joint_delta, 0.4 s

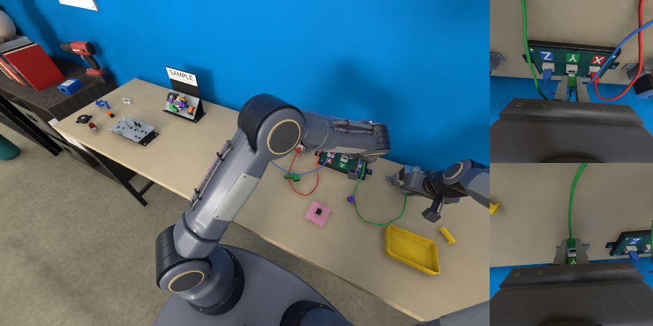R joints -14 25 -27 99 -7 30 -7, 549 -298 922, 42 0 -91, 1 100 0, 15. L joints -38 55 0 71 -50 47 64, 608 -98 940, 56 0 -83, 1 100 1, 15. Torso joints 452. Base. Camera 40 33 1459, 55 28 -79, 46 -89 0

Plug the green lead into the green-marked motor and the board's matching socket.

R502509503485503504501485 L503506501499502496500485 B500500500
